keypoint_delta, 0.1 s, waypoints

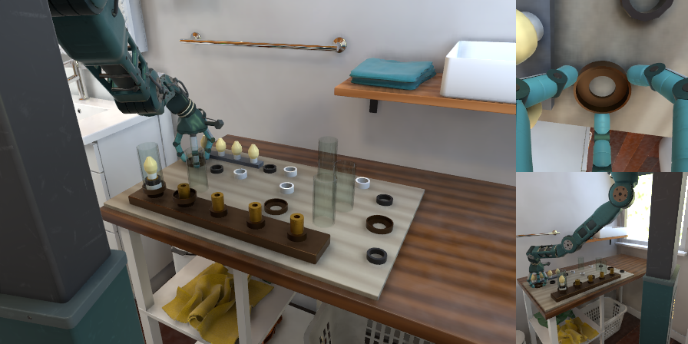R -213 500 1125, 0 100 0, -76 0 -65, 57, tips 0 -36 153, 32 18 152, -32 18 152. Base. Camera 528, -2 44 90, 100 4 0

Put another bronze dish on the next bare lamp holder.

R500500500486501487513501510t500513496i486492496m515491495 B500500500
